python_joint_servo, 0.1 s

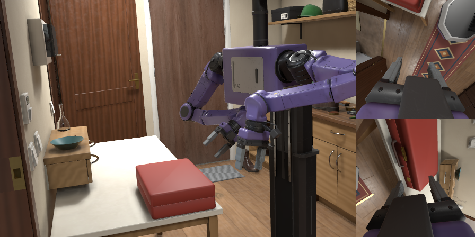R joints 26 35 74 137 -140 -164 88, 255 -103 156, 76 -20 -62, 60 -16 79, 68. L joints 53 87 105 142 -94 -82 -11, 357 264 200, 20 -5 -98, -98 8 -20, 70. Torso joints 808. Base. Camera 1134 1208 619, -47 -86 -20, -87 49 -7
right.servo_j([0.458, 0.605, 1.294, 2.397, -2.435, -2.864, 1.543])
right.gripper.move(0.068)
left.servo_j([0.923, 1.516, 1.835, 2.485, -1.642, -1.436, -0.200])
left.gripper.move(0.070)
torso.move(0.808)
base.move(0.000, 0.000, 0.000)

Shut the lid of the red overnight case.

right.servo_j([0.443, 0.605, 1.293, 2.398, -2.444, -2.878, 1.548])
left.servo_j([0.924, 1.525, 1.835, 2.495, -1.639, -1.437, -0.198])
base.move(-0.037, 0.000, 0.000)
